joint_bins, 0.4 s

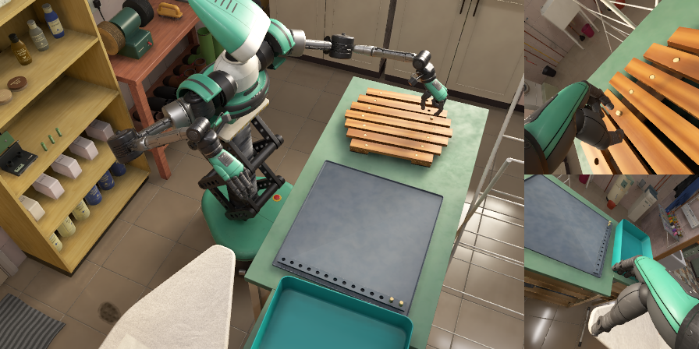R joints 106 110 -67 130 -85 82 -158, 346 -398 271, 0 0 -100, 100 0 0, 96, tips 15 -12 123, 21 106 124, 4 106 125, -12 107 122, -28 104 102. L joints 70 48 -44 55 63 -68 -3, 648 451 74, -9 -1 -100, -100 0 9, 25, tips 15 -19 124, 15 -74 125, 6 -44 74, -10 -40 66, -22 -39 59. Torso joints 263. Base. Camera 1030 -1056 1449, -42 48 -77, 80 60 -6

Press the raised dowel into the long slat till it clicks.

128 128 128 128 128 128 128 255 128 128 128 128 128 128 128 128 128 128 128 128 128 128 128 117 133 129 137 130 132 129 66 128 128 128 128 128 128 128 128 128 128 128 128 128 128 128 128 128 128 128
